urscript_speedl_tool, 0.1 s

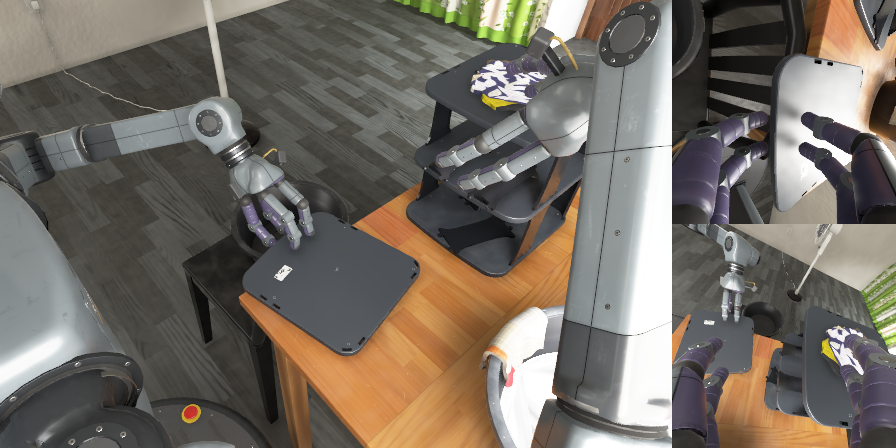R 214 362 544, -38 64 67, 60 -37 70, 151, tips 22 -87 176, 22 87 176, -22 87 176, -22 -87 176. L -85 693 639, 51 77 -39, 61 -64 -46, 41, tips 22 30 176, 22 -30 176, -22 -31 176, -22 30 176. Camera 1453, 0 72 70, 100 -1 0

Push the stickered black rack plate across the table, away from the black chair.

speedl(in_tool([0.000, 0.000, 0.000, 0.00, 0.00, 0.00]), a=5) # right
rq_move(0) # right
set_thumb([0.000, 0.000, 0.000]) # right
set_index([0.000, 0.000, 0.000]) # right
set_middle([0.000, 0.000, 0.000]) # right
set_ring([0.000, 0.000, 0.000]) # right
speedl(in_tool([0.045, 0.000, -0.086, -0.03, 0.06, -0.05]), a=5) # left
rq_move(186) # left
set_thumb([0.000, 0.000, 0.000]) # left
set_index([0.000, 0.000, 0.000]) # left
set_middle([0.000, 0.000, 0.000]) # left
set_ring([0.000, 0.000, 0.000]) # left
